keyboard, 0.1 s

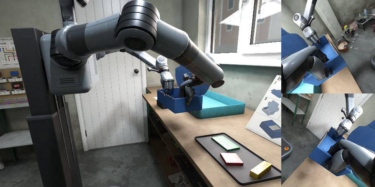R 208 228 708, -1 100 8, -25 -8 96, 3, tips 17 39 121, 25 58 123, 6 58 122, -14 43 56. L 146 227 920, 1 100 -8, -25 8 97, 3, tips 17 -32 123, 24 -52 124, 6 -52 124, -14 -43 56. Base. Camera 1192, -1 23 97, 100 6 0

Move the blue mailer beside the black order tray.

R> a1 f6 w1 e1 x3 L> d2 f6 w2 e1 x3
